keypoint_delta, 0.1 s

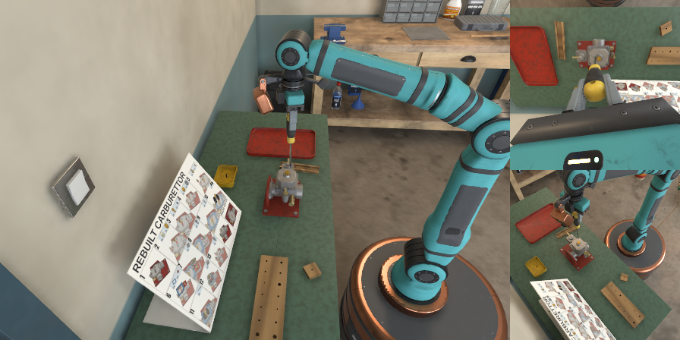R 89 538 819, 0 100 1, 9 1 -100, 31. Camera 871, -3 66 75, 100 4 0

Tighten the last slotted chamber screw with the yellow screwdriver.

R481500482477501480521500517
